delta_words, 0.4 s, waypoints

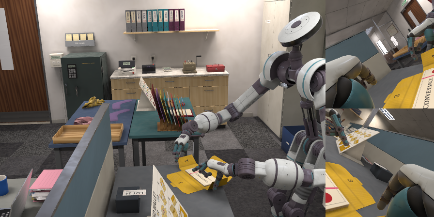R 72 865 1812, -24 87 -42, -44 -48 -75, 15, tips 21 33 154, 23 83 155, 8 54 93. L 196 841 1528, -50 82 27, 72 57 -40, 85, tips 22 13 152, 22 -129 153, 9 -54 93. Base. Camera 1714, -1 28 96, 100 3 0

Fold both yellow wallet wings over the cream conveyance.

R left 3 down 17 near 7 cw 2 close 1t500500500i500500500m500500500 L left 1 down 12 away 3 tipaway 0 open 1t499500500i500500500m500500499 B500500500
